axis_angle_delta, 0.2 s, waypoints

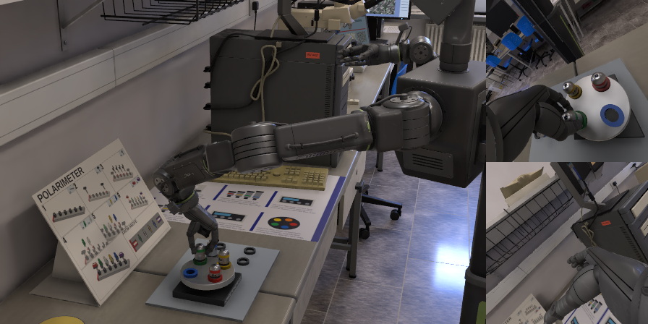R 444 -273 470, 48 86 -15, 87 -49 -6, 81, tips 13 -10 103, 18 89 104, 3 90 105, -11 90 102, -24 88 86. L 508 353 96, 15 13 -98, 70 69 19, 16, tips 22 -26 104, 20 -57 105, 3 -53 104, -8 -35 47, -19 -35 42. Base. Camera -403 1450 871, 54 -76 -36, -81 -58 0

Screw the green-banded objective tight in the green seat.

right position: -0.1 0.0 0.0; rotation: -0.16 -0.95 0.28 0.1
left position: -0.1 0.2 0.1; rotation: 0.02 0.02 -1.00 22.0; gripper: 0.0; thumb: -1.4 -2.6 -1.2; index: -0.2 1.5 -0.5; middle: 0.2 1.3 -0.6; ring: 0.0 -0.1 0.0; little: 0.0 0.0 0.0
base: 0.0 0.0 0.1
